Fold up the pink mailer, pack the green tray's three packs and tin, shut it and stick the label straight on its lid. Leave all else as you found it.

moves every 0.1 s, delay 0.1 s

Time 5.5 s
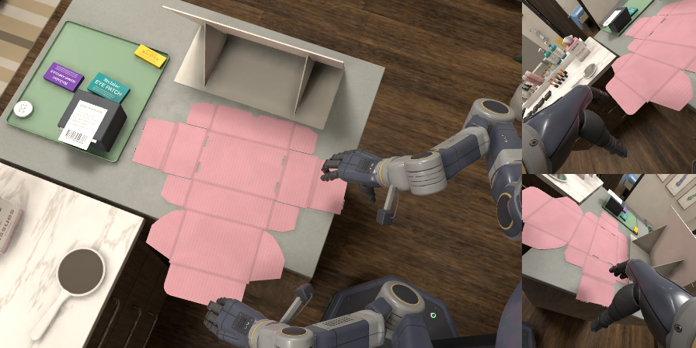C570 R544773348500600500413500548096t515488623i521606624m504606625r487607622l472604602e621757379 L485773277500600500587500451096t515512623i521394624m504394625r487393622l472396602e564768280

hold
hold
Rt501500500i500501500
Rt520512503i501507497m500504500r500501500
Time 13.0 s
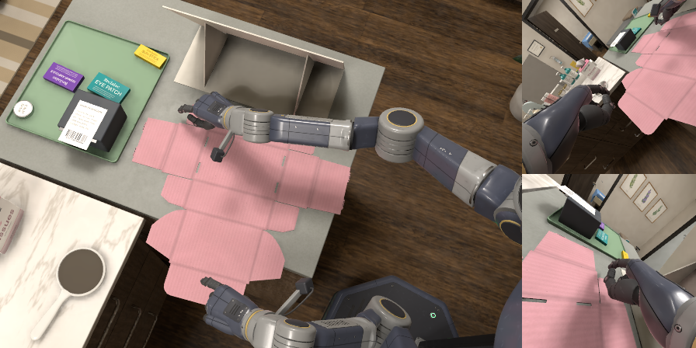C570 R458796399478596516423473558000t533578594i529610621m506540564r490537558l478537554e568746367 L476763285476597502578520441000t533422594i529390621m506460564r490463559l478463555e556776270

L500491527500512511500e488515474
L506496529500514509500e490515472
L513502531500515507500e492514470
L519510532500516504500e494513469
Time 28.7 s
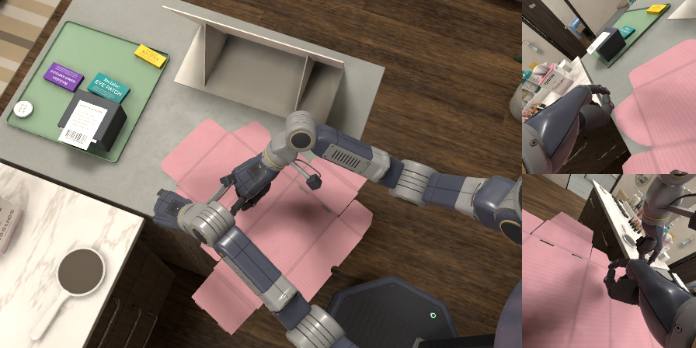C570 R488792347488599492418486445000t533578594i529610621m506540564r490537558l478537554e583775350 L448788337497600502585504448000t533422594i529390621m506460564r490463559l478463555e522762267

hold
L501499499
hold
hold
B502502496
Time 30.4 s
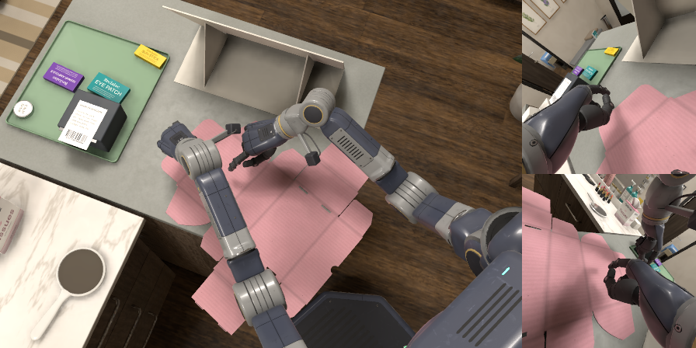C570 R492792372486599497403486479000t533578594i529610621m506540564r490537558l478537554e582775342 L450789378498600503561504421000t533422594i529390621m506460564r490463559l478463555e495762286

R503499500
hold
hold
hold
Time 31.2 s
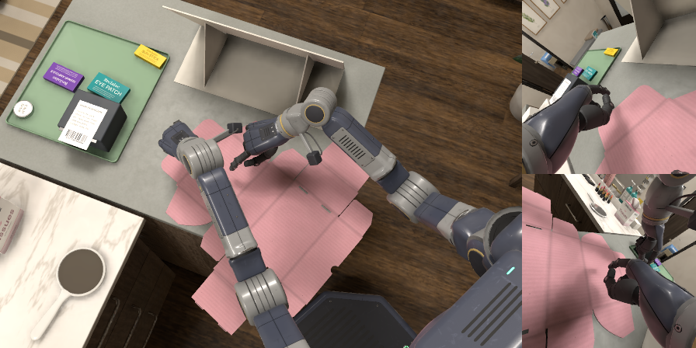C570 R492792373486599497403486478000t533578594i529610621m506540564r490537558l478537554e582775342 L451788378498600503561504421000t533422594i529390621m506460564r490463559l478463555e496762286

R498516498 L499500499
R497532496 L497500500
R498530496500499499500 L496500500
R500518498 L496500500
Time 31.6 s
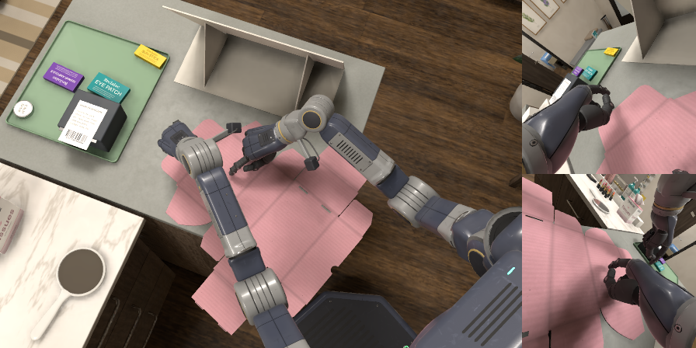C570 R491801372487599496403486478000t533578594i529611621m506540564r490537558l478537554e582777339 L450789378498600503561504421000t533422594i529390621m506460564r490463559l478463555e495761286

R501513499i500499501 L497500500
R501517498 L497500500
R500516498i499497502
hold
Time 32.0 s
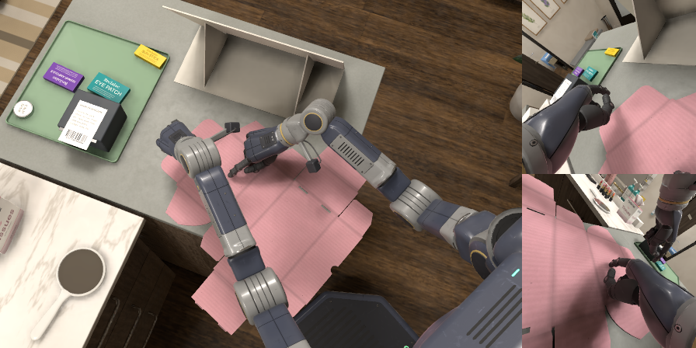C570 R492803372482598496404482478000t533578594i530616619m506540564r490537558l478537554e583778338 L449789378498600503561504421000t533422594i529390621m506460564r490463559l478463555e494760287

hold
hold
Ri498492504
Ri498491504
Ri498490504
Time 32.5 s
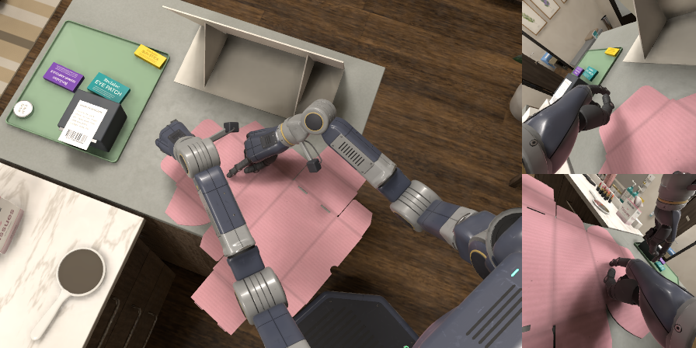C570 R492804372481598495404481478000t533578594i530618618m506540564r490537558l478537554e583778338 L449789378498600503561504421000t533422594i529390621m506460564r490463559l478463555e494761287

Ri497489505 L498499499
Ri497485506
Ri497483506
Ri497483506
Ri497482506
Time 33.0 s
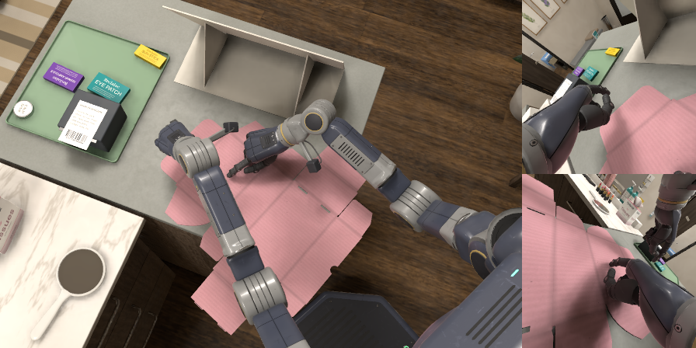C570 R491803372481598495404481478000t533578594i530616619m506540564r490537558l478537554e583778338 L448788378498600503561504421000t533422594i529390621m506460564r490463559l478463555e494760287

Ri497482506 Lt501499500i500498499m500500501
Ri497481506 Lt510496499i499489494m500503515r500501505l500500501
Ri497481507 Lt518487494i498481489m499480551r499496536l500501516
Ri497480507 Lt520481487i498473481m499425559r495455561l492481544
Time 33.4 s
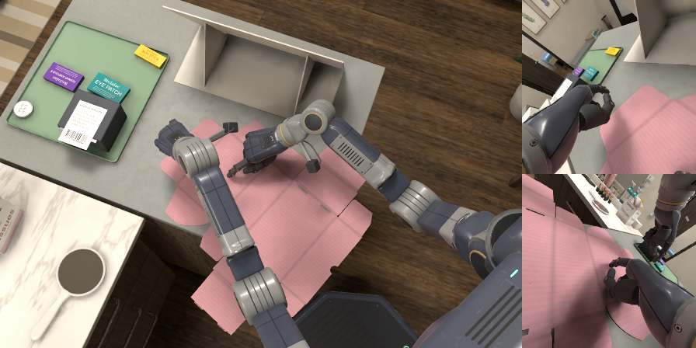C570 R491803372481598495404481478000t533578594i529614619m506540564r490537558l478537554e583778338 L448789378498600503561504421000t542418594i528380616m506463582r490465568l478464558e494760287

Lt515479480i498480485m499392527r493405543l482436543
Ri497479506 Lt507484481i499488490m500409494r494400508l481415515
Lt501492490i500493493r497437483l485435491
Ri496478506 Lt500497496i500499498m500489492l496477489
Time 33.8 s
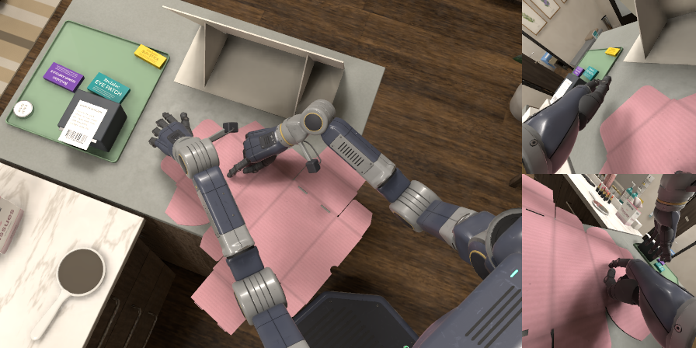C570 R491803372481598495404480478000t533578594i529613620m506540564r490537558l478537554e583778338 L448789378498600503561504421024t558397573i527359600m505355610r483365607l459386594e494760287

Ri496478506 Lt501502502i498516509m500508505r500500499l498495496
Ri496477506 Lt505505504i497541514m500532512r501519509l502507504
Lt502505505i497551506m500551507r503542509l506525508
Ri497476506 Lt504505504i498542497m500549496r503552500l509542503
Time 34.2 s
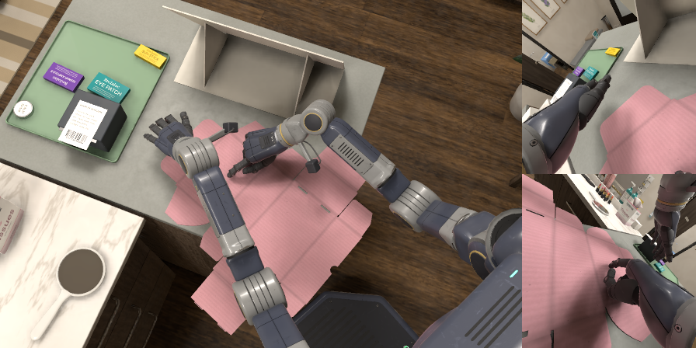C570 R491803372481598495404480478000t533578594i529613620m506540564r490537558l478537554e583778338 L448788378498600503561504421000t560400577i524396613m505384620r485382613l460392597e494760287

Lt504504503m500530493r502539492l508538495
Ri497475506 Lt504503501r501519492l504523492
Lt503502501i500503498m500505498r500506497
Ri496474507 Li500502498
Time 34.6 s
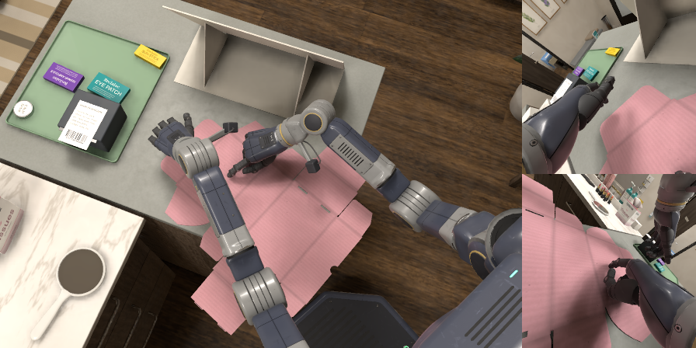C570 R491803372481598495404480478000t533578594i529612620m506540564r490537558l478537554e583778338 L448789378498600503561504421000t564404580i523418606m505414613r487421606l467430592e494760287

L502506506
Ri496474507 L504516516m500500499
Ri497474506 L505523520
Ri497475506 L505524518
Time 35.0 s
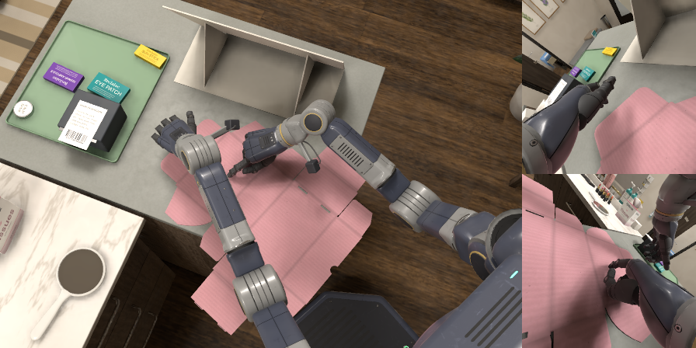C570 R491803372481598495404480478000t533578594i529612621m506540564r490537558l478537554e583778338 L450794383498600503561503421000t565404580i523420605m505416611r487422606l468431592e494757289

L504523512
L502521504
Ri497474506 L502515499
L504507496
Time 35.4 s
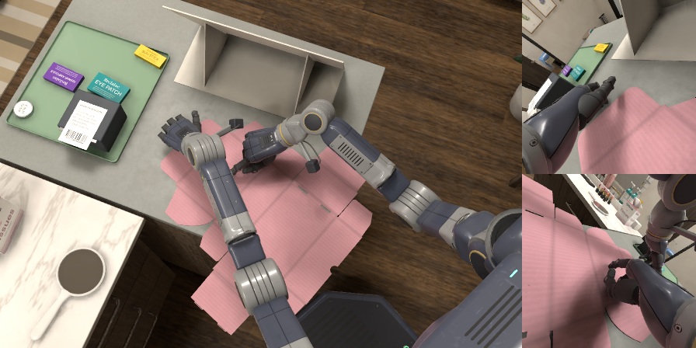C570 R491803372481598495405480478000t533578594i529611621m506540564r490537558l478537554e583778338 L451803386498600503561504421000t565404580i523420605m505416611r487422606l468431592e495756290

L506503494
L508503492
L508503492
Ri496474505 L508503492m500502501
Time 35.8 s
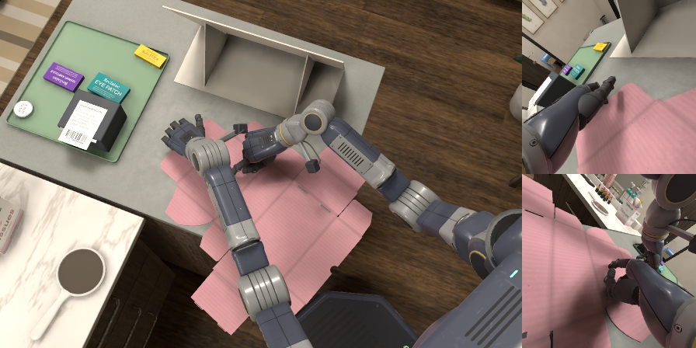C570 R491803372481598495404480478000t533578594i529611621m506540564r490537558l478537554e583778338 L453803384497600504561505421000t565404580i523420605m504412611r487422606l468431592e497761288

L508503493m501505500
Ri496474505 Lm501509500
Ri496473505 Lm501511499
Lm501512498
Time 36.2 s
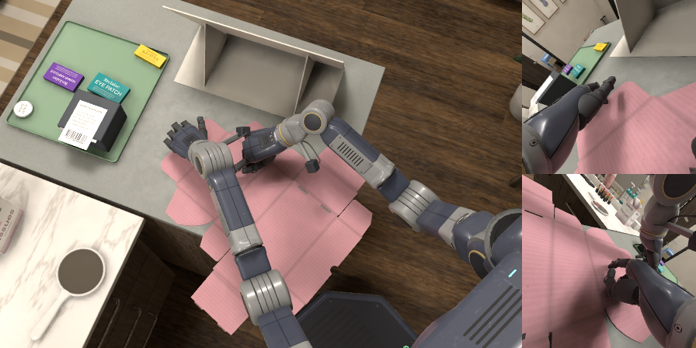C570 R490803372480598495405480478000t533578594i529610621m506540564r490537558l478537554e583778338 L454802383497600504561505421000t565404580i523420605m505407612r487422606l468431592e498763286

Lm501514498
Lm501515497
L504502498m501516497
L504499497m501518497
Ri495474505 L504497497m501519496
L504496497m501520495
Ri494475505 L504495497m500521494
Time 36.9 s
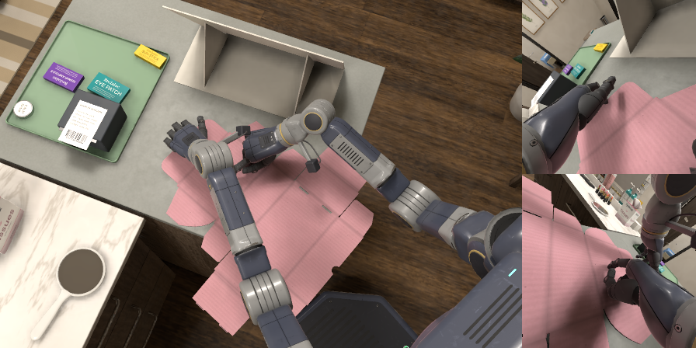C570 R491802372480598495405480478000t533578594i530609621m506540564r490537558l478537554e583778338 L454801383497600504561505421000t565404580i523420605m505409612r487422606l468431592e497762287

L505494497m500521494
L506493496m500520493
Ri493476505 L507492495m501520493
Ri492476505 L508491494m501520492
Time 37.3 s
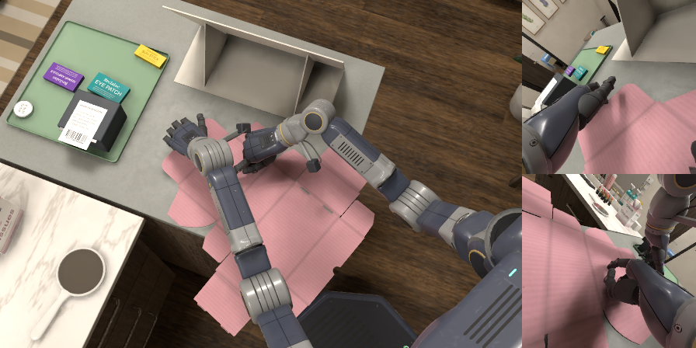C570 R491802372480598494405479477000t533578594i531608622m506540564r490537558l478537554e583778338 L455797382497600504561505421000t565404580i523420605m504412612r487422606l468431592e498762287

L509490492m501521492
Ri492477505 L511490491
Ri492477505 L512492490
Ri492477505 L512495489
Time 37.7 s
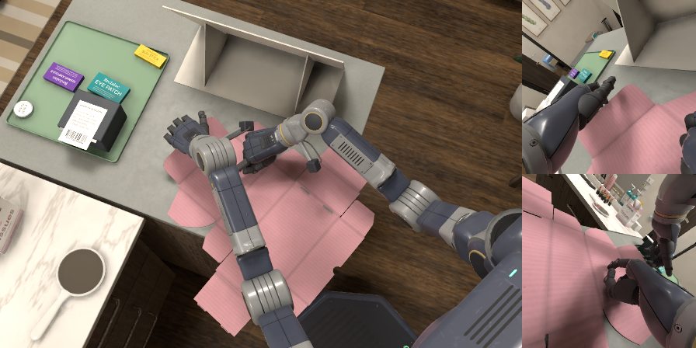C570 R491802371480598494405479477000t533578594i530609622m506540564r490537558l478537554e583778338 L457790381497600505561506421000t565404580i523420605m505420607r487422606l468431592e499763286

L511498488m500511499
Ri493477505 L510499489
L497495495500500501500m499494505
Ri493478505 L478499499502500502500m499488505
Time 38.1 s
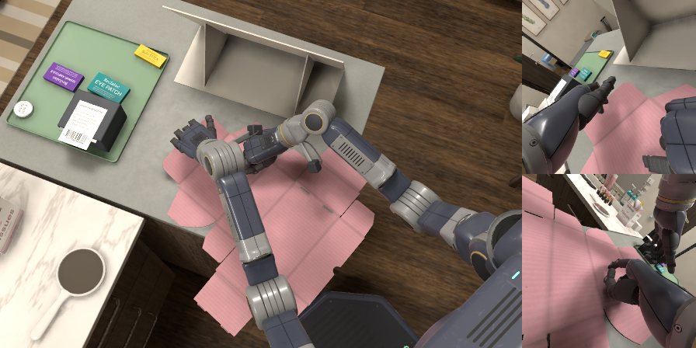C570 R491802371480598495405480477000t533578594i528609622m506540564r490537558l478537554e583778338 L462788376497600504561505421000t565404580i523420605m505433605r487422606l468431592e500766284

L466506500504500503500m499487505
L464513498506500504500m500489502
L468520497507500505500
L472526496507500505500
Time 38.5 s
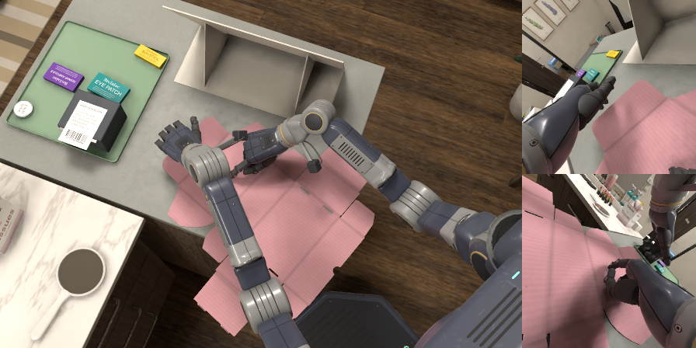C570 R491802371480598495405480477000t533578594i528609622m506540564r490537558l478537554e583778338 L448791376492599511561513422000t565404580i523420605m505418611r487422606l468431592e496768281

Ri494479505 L479528495506500505500
L489526495505500504500
R502516501 L498520497503500503500
Ri494480504
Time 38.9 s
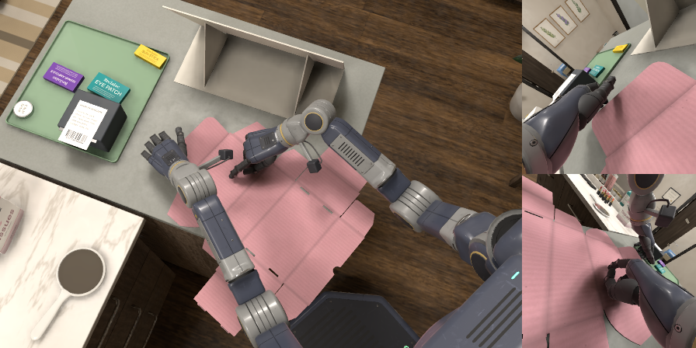C570 R491802371480598495405480477000t533578594i529609622m506540564r490537558l478537554e583778338 L441802374486597519560523423000t565404580i523420605m505416611r487422606l468431592e496773275

L500502500
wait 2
Ri494481504
hold
L500502502
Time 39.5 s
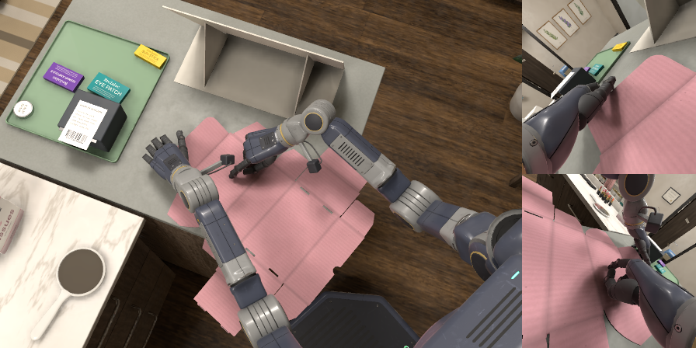C570 R491802371480598495405480477000t533578594i529609622m506540564r490537558l478537554e583778338 L441803374485597519559524423000t565404580i523420605m505416611r487422606l468431592e497773275

hold
Ri494481505
hold
Ri494482505
L500501499
L506501494
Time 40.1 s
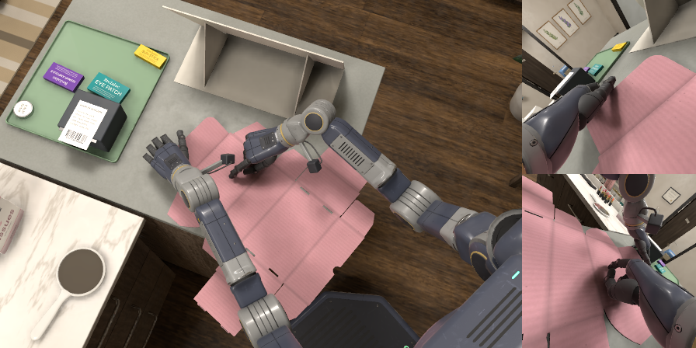C570 R491802371480598495405480477000t533578594i529609622m506540564r490537558l478537554e583778338 L441803374485597519559524423000t565404580i523420605m505416611r487422606l468431592e497773275

L513500489
L516495487
L515489488
L515482487498500498500
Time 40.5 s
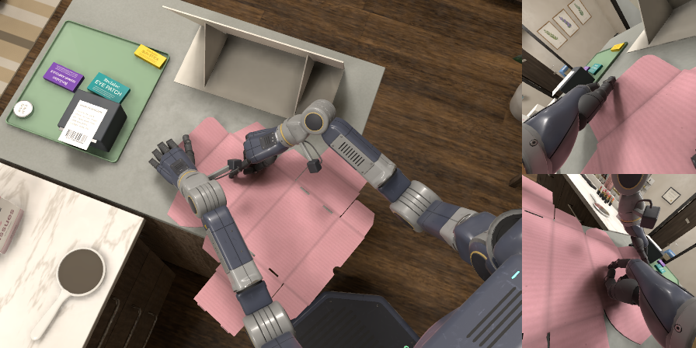C570 R491802371480598495405480477000t533578594i529610622m506540564r490537558l478537554e583778338 L446801370485597520559525423000t565404580i523418605m505416611r487422606l468431592e500778270

L517478485496500496500
L520480483495500496500i500503500
L522485481495500497500i500504499
L524493479495500497500i500507498
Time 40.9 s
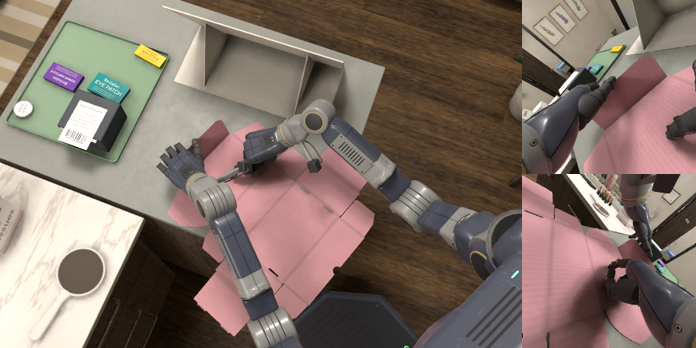C570 R491802371480598495405479477000t533578594i529609622m506540564r490537558l478537554e583778338 L454794363489598514561517422000t567406581i523414607m505416611r486420607l468431592e502779269

Ri493482504 L525499479495500496500t498498499i500510497
Ri493483504 L522505483496500496500i500512496r501504498
L516509489496499497500t494495498i500512497
L507508494t497499499i500508497
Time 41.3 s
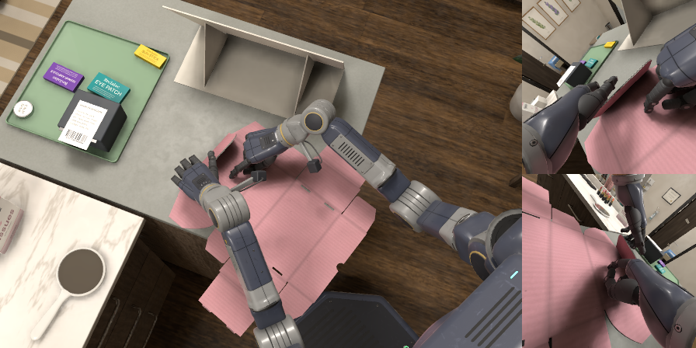C570 R491802371480598495405480477000t533578594i529609622m506540564r490537558l478537554e583778338 L464794354495600508561510421000t566405580i523419605m505416611r487422606l468431592e506782265

L501503499498500499500
Ri493483504 L494492505i500503499r500500501
L487482511t501500500
L484477515i500500501
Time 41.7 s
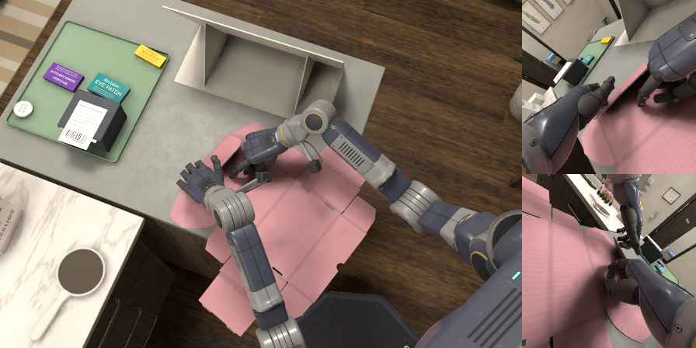C570 R491802371480598495405480477000t533578594i529609621m506540564r490537558l478537554e583778338 L463792355496600506561507421000t564404579i523424603m505416611r487422606l468431592e504780268

L484476518i500499501
Ri493484504 L484476519i500498501
L485478518i500496501
L491487511
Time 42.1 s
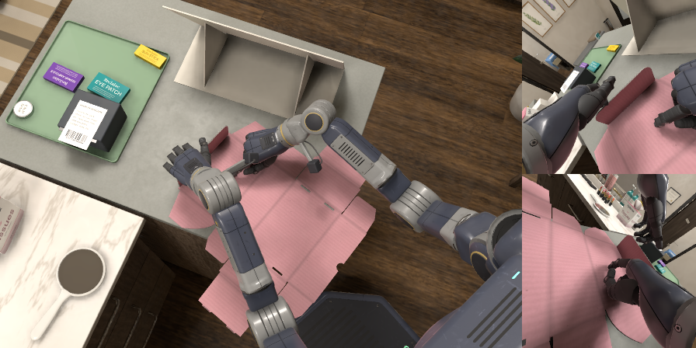C570 R491802371480598495405480476000t533578594i529610621m506540564r490537558l478537554e583778338 L457782362496600505561507421000t564404580i523423604m505416611r487422606l468431592e498771278

hold
hold
hold
Ri493483505
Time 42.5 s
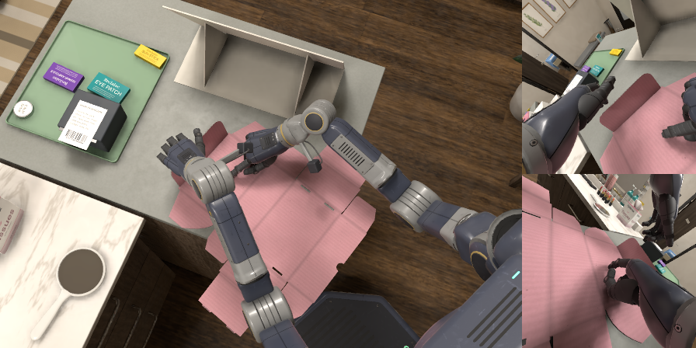C570 R491803371480598495405480476000t533578594i529610621m506540564r490537558l478537554e583778338 L456779364496600506561507421000t564404580i523420604m505416611r487422606l468431592e498770279

Lt501501500i500499501
Lt509514509i499496509m500506498r500502499
Lt510544528i496487518m500521492r500512496l501506498
Lt489574542i494479518m500532480r501529482l504517492
Lt449591535i493481509m501532470r502533468l508526479
